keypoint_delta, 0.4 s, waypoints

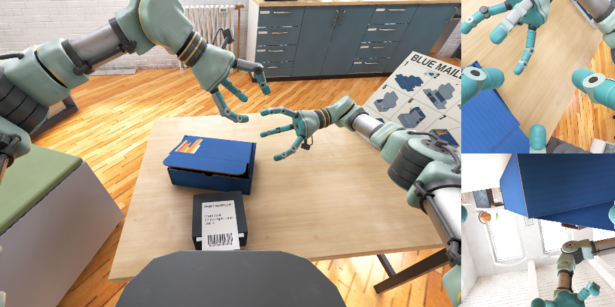R 116 399 485, -96 21 -20, 3 -62 -78, 137, tips 0 -77 146, 67 38 146, -66 38 147. L 45 248 424, 72 69 3, 69 -72 -8, 70, tips 0 43 147, 38 -22 146, -37 -22 147. Base. Head 0 44. Camera 1282, 0 70 71, 100 0 0

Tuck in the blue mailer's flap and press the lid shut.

R499498479501488509493502518t500502500i497498500m501499500 L487494500503498493497504497t500500500i500500500m500500500 B500500500 E499500
